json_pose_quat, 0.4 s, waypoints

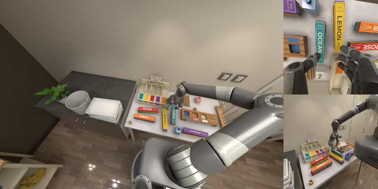R 519 -3 162, 1 5 -100, -5 100 5, 57, tips 0 -44 176, 30 37 178, 0 36 178, -30 36 178. Base. Camera 13 173 951, 59 14 -79, 22 -97 0
{"arm": {"position": [0.519, -0.003, 0.162], "rotation": [0.006, -0.024, 0.999, 0.027], "gripper": 0.057, "thumb": [0.000, -0.044, 0.176], "index": [0.030, 0.037, 0.178], "middle": [0.000, 0.036, 0.178], "ring": [-0.030, 0.036, 0.178]}, "base": [0.000, 0.000, 0.000]}

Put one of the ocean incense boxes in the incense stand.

{"arm": {"position": [0.452, -0.052, 0.124], "rotation": [-0.021, -0.005, 0.999, 0.038], "gripper": 0.052, "thumb": [0.000, -0.039, 0.176], "middle": [0.000, 0.037, 0.178]}}
